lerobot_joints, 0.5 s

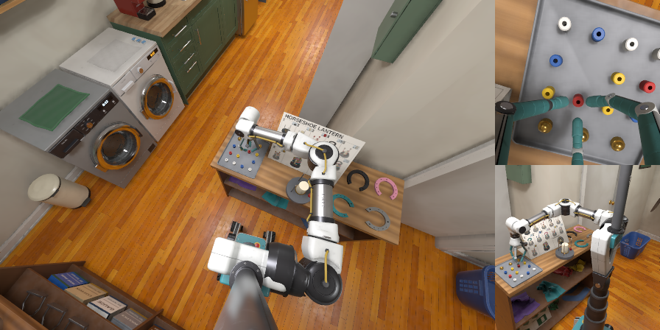R joints 96 1 -104 79 97 -78 11, 593 137 55, 0 0 -100, 40 92 0, 28, tips 0 -21 200, 18 10 199, -18 10 200. Torso joints 367. Base. Camera 62 12 1010, 40 10 -91, 25 -97 0
{"j1.pos": 96.4, "j2.pos": 1.1, "j3.pos": -103.6, "j4.pos": 79.5, "j5.pos": 96.8, "j6.pos": -77.9, "j7.pos": 10.6, "grip.pos": 16, "thumb_x.pos": 0.0, "thumb_y.pos": -20.7, "thumb_z.pos": 199.6, "index_x.pos": 17.6, "index_y.pos": 10.1, "index_z.pos": 199.2, "middle_x.pos": -17.6, "middle_y.pos": 10.2, "middle_z.pos": 199.7, "t1.pos": 366.8, "forward.pos": 0.0, "left.pos": 0.0, "turn_left.pos": 0.0}

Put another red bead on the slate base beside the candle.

{"j1.pos": 94.7, "j2.pos": 0.7, "j3.pos": -104.9, "j4.pos": 78.7, "j5.pos": 95.6, "j6.pos": -76.2, "j7.pos": 10.4, "grip.pos": 16, "thumb_x.pos": 0.0, "thumb_y.pos": -20.8, "thumb_z.pos": 199.6, "index_x.pos": 17.2, "index_y.pos": 10.0, "index_z.pos": 199.3, "middle_x.pos": -17.3, "middle_y.pos": 9.5, "middle_z.pos": 199.6, "t1.pos": 366.8, "forward.pos": 0.0, "left.pos": 0.1, "turn_left.pos": 0.0}
